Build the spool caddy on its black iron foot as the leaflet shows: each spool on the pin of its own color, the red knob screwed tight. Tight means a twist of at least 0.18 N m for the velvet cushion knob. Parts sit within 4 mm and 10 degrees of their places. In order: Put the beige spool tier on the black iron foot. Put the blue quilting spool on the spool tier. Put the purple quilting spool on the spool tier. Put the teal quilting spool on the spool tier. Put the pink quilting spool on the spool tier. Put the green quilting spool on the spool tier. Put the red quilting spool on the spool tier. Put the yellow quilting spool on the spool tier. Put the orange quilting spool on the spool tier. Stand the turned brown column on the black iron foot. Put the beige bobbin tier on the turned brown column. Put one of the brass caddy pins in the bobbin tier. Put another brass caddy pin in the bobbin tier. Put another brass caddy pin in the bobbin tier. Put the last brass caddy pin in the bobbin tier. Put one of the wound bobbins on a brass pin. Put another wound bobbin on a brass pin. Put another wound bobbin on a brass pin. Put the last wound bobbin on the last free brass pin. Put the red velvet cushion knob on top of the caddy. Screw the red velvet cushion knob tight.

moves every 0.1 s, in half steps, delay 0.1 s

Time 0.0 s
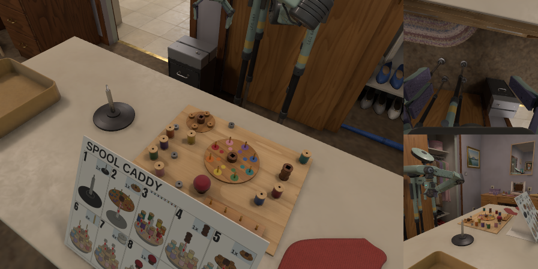C547 R513627506500600500407500537120e580586449

hold
B504500498
B514499494
B528497488
B542496482
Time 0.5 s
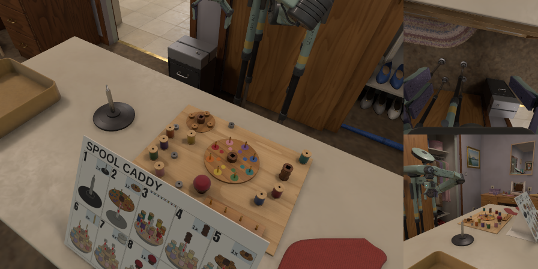C547 R509627503500600500408500538120e575586445

B552495477
B559494474
B562494472
B562494473
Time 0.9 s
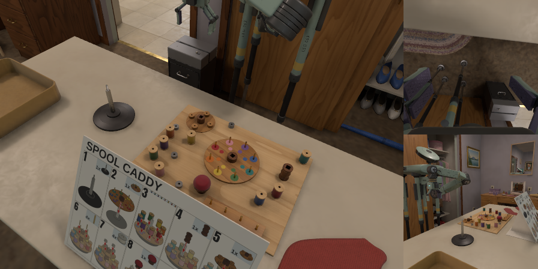C547 R492627489500600500411500545120e553586426

B557494475
B549495478
B538496482
B527497488
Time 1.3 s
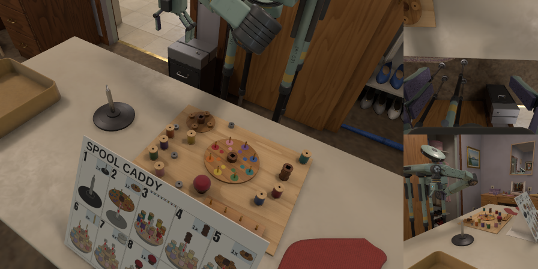C547 R475627478500600500414500551120e533586411

B513499494
hold
hold
hold
